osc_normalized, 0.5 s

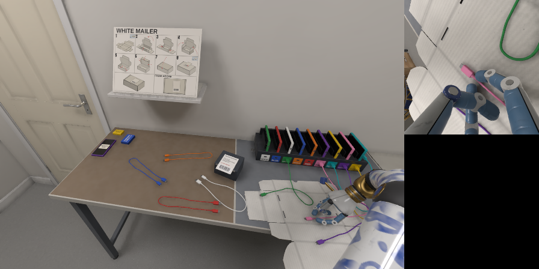R 487 -220 27, -12 54 -83, 20 -81 -56, 23, tips 0 28 102, 13 8 147, -13 7 146. Base. Camera 26 165 722, 79 13 -60, 17 -99 0

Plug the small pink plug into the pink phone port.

[-0.002, 0.017, -0.044, 0.000, 0.000, 0.000, 0.66, 0.000, 0.000, 0.000, 0.000, 0.000, 0.000, -0.007, 0.006, 0.004, 0.000, 0.000, 0.000]
